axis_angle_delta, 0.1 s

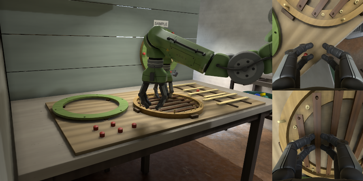R 554 -337 35, 0 -1 -100, -59 81 0, 12, tips 18 -13 146, 18 15 146, -18 14 146, -18 -14 146. L 612 -39 91, 0 0 -100, -97 25 0, 24, tips 18 20 147, 18 -20 146, -18 -19 146, -18 20 146. Base. Camera 636 739 350, 6 -97 -25, -100 -7 3

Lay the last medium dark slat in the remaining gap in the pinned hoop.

right position: 0.0 0.0 -0.3; rotation: 0.24 -0.87 -0.43 0.1; gripper: 0.0; thumb: 0.0 1.5 -0.7; index: 0.0 -2.3 -1.1; middle: 0.0 -2.4 -1.1; ring: 0.0 2.2 -1.1
left position: 0.0 0.0 0.0; thumb: 0.0 0.1 0.0; index: 0.0 0.0 0.0; middle: 0.0 0.0 0.0; ring: 0.0 0.1 0.0
base: 0.0 0.0 0.0
